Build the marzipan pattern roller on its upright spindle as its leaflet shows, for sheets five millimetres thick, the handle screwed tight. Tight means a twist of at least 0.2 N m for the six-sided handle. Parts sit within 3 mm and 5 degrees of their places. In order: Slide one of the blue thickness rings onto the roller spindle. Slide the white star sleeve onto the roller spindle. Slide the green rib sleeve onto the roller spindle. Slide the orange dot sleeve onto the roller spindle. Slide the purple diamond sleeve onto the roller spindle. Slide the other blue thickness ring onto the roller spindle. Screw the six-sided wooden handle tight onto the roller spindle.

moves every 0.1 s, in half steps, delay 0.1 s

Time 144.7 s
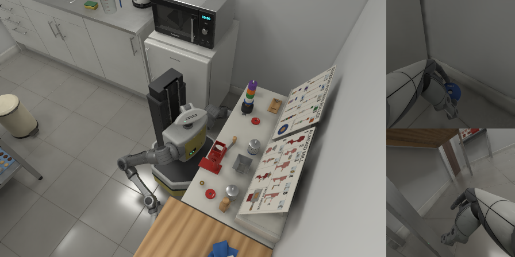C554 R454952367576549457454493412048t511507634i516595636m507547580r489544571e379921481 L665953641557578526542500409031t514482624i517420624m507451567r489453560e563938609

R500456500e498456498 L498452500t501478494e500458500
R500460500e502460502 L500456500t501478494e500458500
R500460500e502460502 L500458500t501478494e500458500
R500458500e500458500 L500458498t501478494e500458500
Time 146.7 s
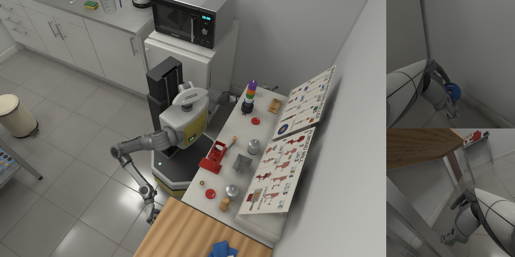C554 R454907367576549457454493412048t511507634i516595636m507547580r489544571e378876481 L665907641557578526542500409031t514482624i517420624m507451567r489453560e564893609

R500458500e500458500 L500454498t500478494e500458500
R500460500e500460500 L500458498t500478494e500458500
R500460500e500458500 L500458500t500478494e500460500
R500460498e500460500 L500458500t500478494e500460500
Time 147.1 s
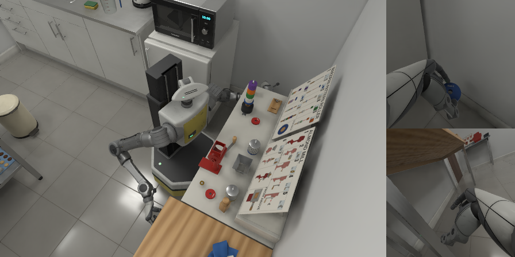C554 R454898367576549457454493412048t511507634i516595636m507547580r489544571e378867481 L665898641557578526542500409031t514482624i517420624m507451567r489453560e564884609

R500458498e500458500 L500456500t500478494e500460500
R500458500e500458500 L498456500t500478494e500458500
R500458500e500456500 L498456500t500478494e500458500
R498460500e502460502 L500458498t500478494e500458500
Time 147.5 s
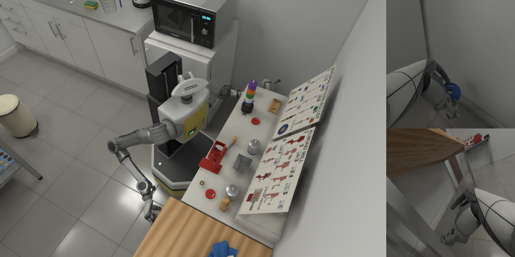C554 R454889367576549457454493412048t511507634i516595636m507547580r489544571e378858481 L665889641557578526542500409031t514482624i517420624m507451567r489453560e564875609

R498458498e500458500 L500456498t500478494e500458500
R500458500e500458500 L500456500t500478494e500458500
R500460500e500458500 L500456500t500478494e500458500
R500460500e502460502 L500456500t500478494e500458500
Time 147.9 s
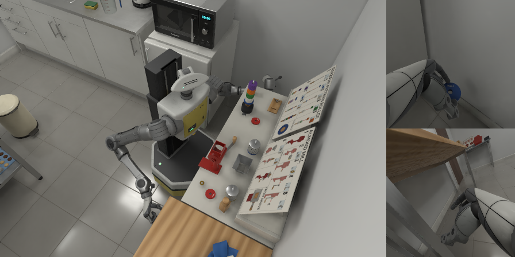C554 R454880367576549457454493412048t511507634i516595636m507547580r489544571e378849481 L665880641557578526542500409031t514482624i517420624m507451567r489453560e564867609

R500458498e500458500 L500456498t500478494e500458500
R500456498e500458500 L498456500t500478494e500458500
R500460500e502460502 L498458500t500478494e498458500
R498466500e504464504 L500464500t500478494e498460498
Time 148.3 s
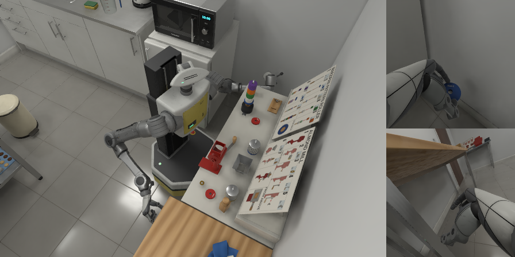C554 R454871367576549457454493412048t511507634i516595636m507547580r489544571e378840481 L665871641557578526542500409031t514482624i517420624m507451567r489453560e564858609

R498472500e506468503 L500470498t500478494e498462498
R500480498e504476502 L500478498t500478494e498474498
R500486498e502486500 L498484500t500478494e498484500
L500490500t500478494
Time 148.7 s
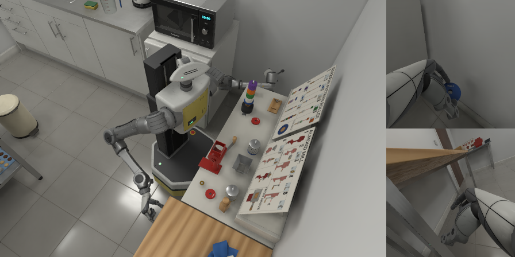C554 R454865367576549457454493412048t511507634i516595636m507547580r489544571e379834482 L665865641557578527542500409031t514482624i517420624m507451567r489453560e563850609

Lt500478494
R500498500 L500496498t500478494
Lt500478494
Lt500478494
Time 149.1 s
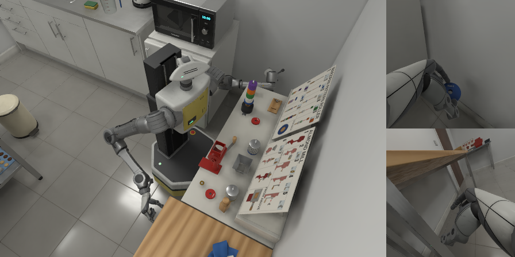C554 R454864367576549457454493412048t511507634i516595636m507547580r489544571e379833482 L665865641557578526542500409031t514482624i517420624m507451567r489453560e563849609

Lt500478494i503520492
R500498500 L498496500t500478494
R500492500e500490500 L498490500t500478494e500490500
R498484500e500482500 L500482500t500478494e500482500
R498476498e500474500 L500472498t500478494e500474500
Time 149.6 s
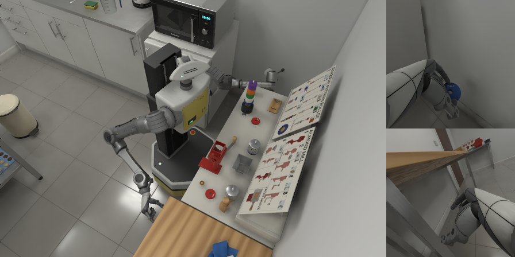C554 R454863367576549457454493412048t511507634i516595636m507547580r489544571e379832481 L664863641557578526542500409031t514482624i517420624m507451567r489453560e563849609

R500470498e500470500 L500466498t500478494e500468500
R500460498e500462500 L500458500t500478494e500460500
R500454500e498456500 L500454500t500478494e500458500
R498448500e494450499 L498448498t500478494e502456500
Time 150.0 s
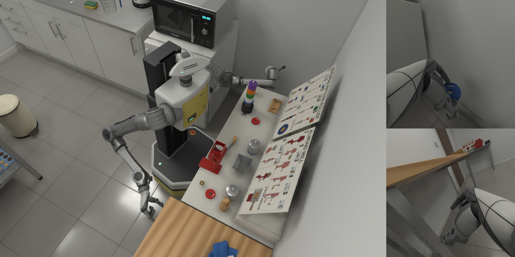C554 R454856367576549457454493412048t511507634i516595636m507547580r489544571e379826481 L665856641557578526542500409031t514482624i517420624m507451567r489453560e563842609

R500450500e494450497 L498446498t500478494e502456502
R500452498e496454498 L500448500t500478494e502456502
R500458498e500458500 L500454500t500478494e500458500
R498458500e500458502 L500458500t500478494e500458500
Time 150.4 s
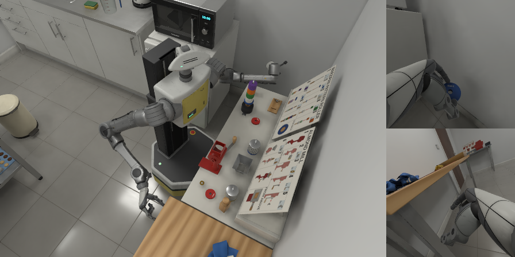C554 R454845367576549457454493412048t511507634i516595636m507547580r489544571e378816481 L665845641557578526542500409031t514482624i517420624m507451567r489453560e564833609

R498458500e500458502 L498456500t500478494e500458500
R500460500e500460500 L498458500t500478494e500458500
R500458498e500458500 L500456498t500478494e500458500
R500460498e502458500 L500458498t500478494e500458500
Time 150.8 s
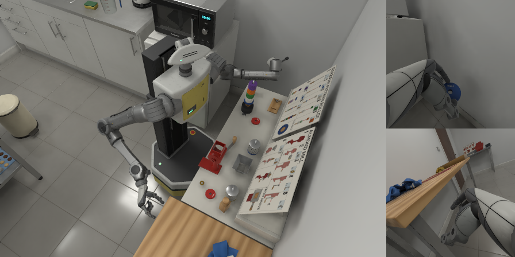C554 R454837367576549457454493412048t511507634i516595636m507547580r489544571e378807481 L664837641557578526542500409031t514482624i517420624m507451567r489453560e563824609

R500458500e500456500 L500454500t500478494e500456500
R500458500e500458502 L498456500t499478494e500458500
R498458498e500458502 L500456498t499478494e500458500
R498456498e500456500 L500454498t499478494e500458500
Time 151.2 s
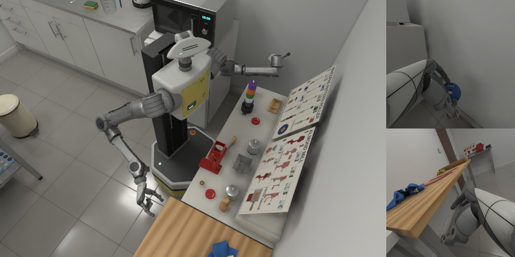C554 R454828367576549457454493412048t511507634i516595636m507547580r489544571e378798481 L665828641557578526542500409031t514482624i517420624m507451567r489453560e564815609

R500458500e500456500 L500454500t499478494e500458500
R500460500e500458502 L498456500t499478494e498458500
R498458498e500458500 L498456500t499478494e500458500
R498456498e500458500 L500456498t499478494e500458500
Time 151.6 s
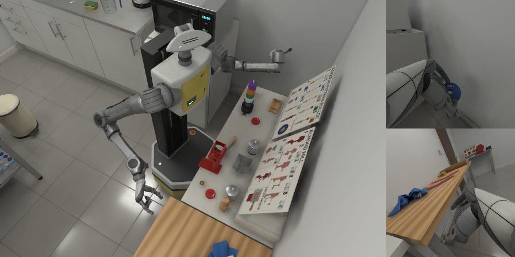C554 R454819367576549457454493412048t511507634i516595636m507547580r489544571e378789481 L665819641557578526542500409031t514482624i517420624m507451567r489453560e564806609

R500458500e500458500 L500456498t499478494e500458500
R500458500e500458500 L500456498t499478494e500458500
R500458498e500458500 L498456500t499478494e500458500
R498458498e500458500 L498456500t499478494e500458500
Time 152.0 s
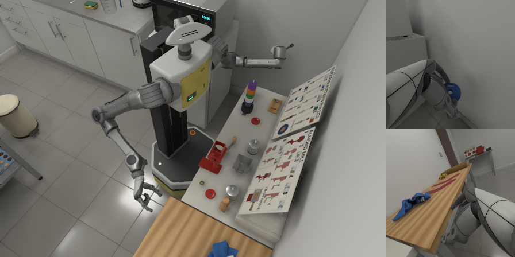C554 R454809367576549457454493412048t511507634i516595636m507547580r489544571e378780481 L665810641557578526542500409031t514482624i517420624m507451567r489453560e564797609

R498460500e502460502 L498458500t499478494e498458500
R498460500e502458502 L500458498t499478494e500458500
R500456500e500456500 L500454498t499478494e500456500
R500458498e500458498 L500454498t499478494e500456500
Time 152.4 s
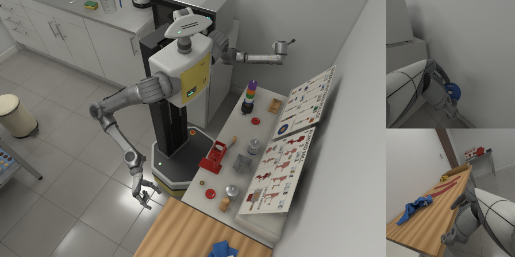C554 R454801367576549457454493412048t511507634i516595636m507547580r489544571e378771481 L665801641557578526542500409031t514482624i517420624m507451567r489453560e563788609

R500458498e500458500 L498454500t499478494e500456500
R500456498e500456500 L498454500t499478494e500458500
R500454500e498456500 L500454498t499478494e500456500
R498458500e500458500 L500456498t499478494e500458500
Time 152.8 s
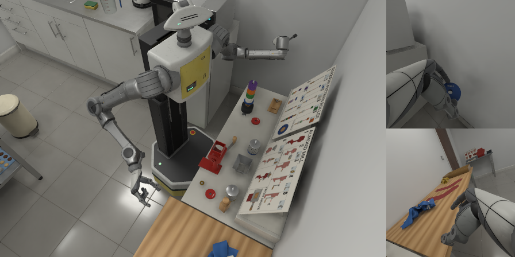C554 R454791367576549457454493412048t511507634i516595636m507547580r489544571e378762481 L665792641557578526542500409031t514482624i517420624m507451567r489453560e563779609

R498460498e500460502 L500458500t499478494e500460500
R498462498e502462502 L498460500t499478494e498460500
R500466498e504464502 L498464498t499478494e498460500
R500474500e508470503 L498472498t499478494e496462498
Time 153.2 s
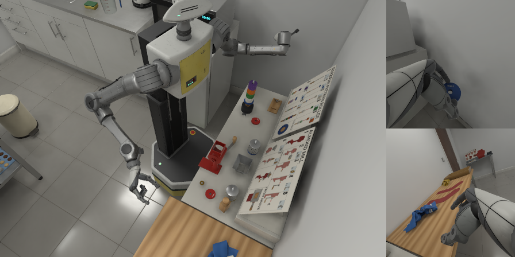C554 R454783367576549457454493412048t511507634i516595636m507547580r489544571e378753481 L665783641557578526542500409031t514482624i517420624m507451567r489453560e564770609

R500482500e506478503 L500480498t499478494i504521492e498474498
R500488498e502488502 L500486498t499478494e500488500
Re498496498 Lt499478494
R498498498 Lt499478494
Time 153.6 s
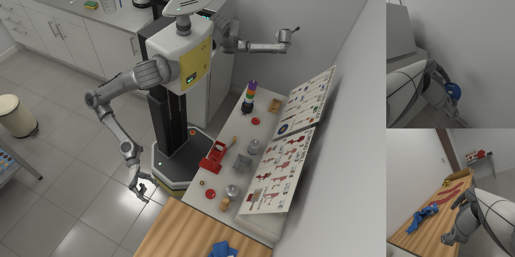C554 R454780367576549457454493412048t511507634i516595636m507547580r489544571e379749482 L665780641557578526542500409031t514482624i518420624m507451567r489453560e563765609

Lt499478494
Lt499478494
Lt499478494
Lt499478494 B499499500
Lt500478494 B496494499
Lt500478494 B492486498
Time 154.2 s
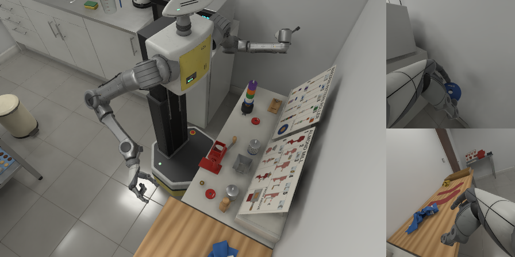C554 R454780367576549457454493412048t511507634i516595636m507547580r489544571e379748482 L665780641557578526542500409031t514482624i519420624m507451567r489453560e563765609

L494494499t500478494 B487476498
Lt500478494 B481468497
Lt500478494 B477461496
Lt500478494 B473454495
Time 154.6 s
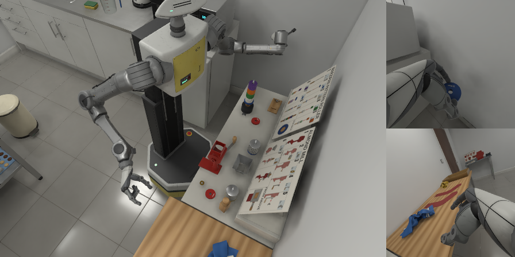C554 R444780364575549456453493412048t511507634i516595636m507547580r489544571e369748479 L656780636557578526541500409031t514482624i519420624m507451567r489453560e554765605

Lt500478494 B470449495
Lt500478494 B467444494
Lt500478494 B465441494
Lt500478494 B464440494
